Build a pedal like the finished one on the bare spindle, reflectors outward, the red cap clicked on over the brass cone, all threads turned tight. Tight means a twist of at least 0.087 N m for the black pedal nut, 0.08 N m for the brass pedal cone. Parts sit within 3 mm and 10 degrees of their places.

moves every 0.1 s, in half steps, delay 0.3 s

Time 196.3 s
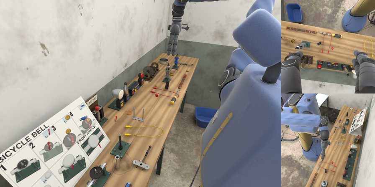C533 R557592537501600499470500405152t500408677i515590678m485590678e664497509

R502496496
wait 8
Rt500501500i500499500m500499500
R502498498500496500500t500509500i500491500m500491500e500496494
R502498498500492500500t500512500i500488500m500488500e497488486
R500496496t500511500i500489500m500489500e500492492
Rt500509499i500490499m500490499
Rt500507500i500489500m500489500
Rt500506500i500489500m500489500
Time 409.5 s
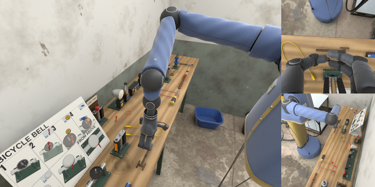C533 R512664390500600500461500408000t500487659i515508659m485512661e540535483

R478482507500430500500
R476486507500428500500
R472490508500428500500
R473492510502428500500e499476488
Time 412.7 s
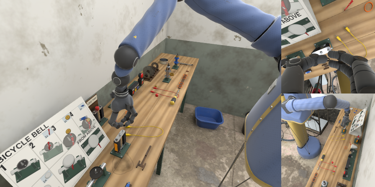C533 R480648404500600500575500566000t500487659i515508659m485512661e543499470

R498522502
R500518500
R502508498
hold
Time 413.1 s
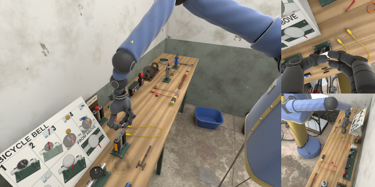C533 R478654406500600500575500566000t500487659i515508659m485512661e541503470

hold
hold
hold
hold
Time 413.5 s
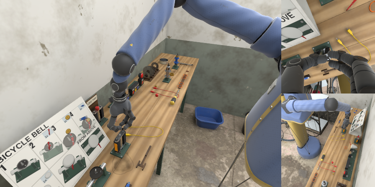C533 R478656406500600500575500566000t500487659i515508659m485512661e540505470

hold
R500500496
R500504496
R502508498
R502508498e496506494
R502508498
R502506496
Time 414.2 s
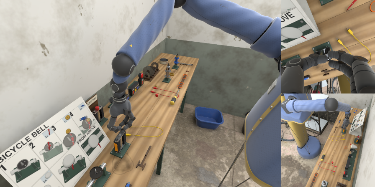C533 R477657406500600500575500566000t500487659i515508659m485512661e540506470

R502504496t500502499m500494497
R502498498
hold
Rm500495497
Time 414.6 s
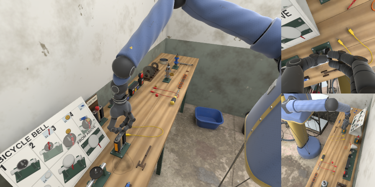C533 R478659406500600500575500566000t500487659i515508659m485512661e539506469

R500498496
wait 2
R504496498500542500500
R506494500500584500500t500504498i500499499m500494496
R508494501500596500500t500506496i500497498m500492495e504536530
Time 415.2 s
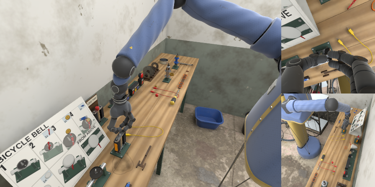C533 R478659406500600500575500566001t500487659i515508659m485511661e539506469

R508494500502598500500
R508494498502598500500t500507496m500492496
R508496498500596500500
R506496498500568500500t500503498m500496498e501528516
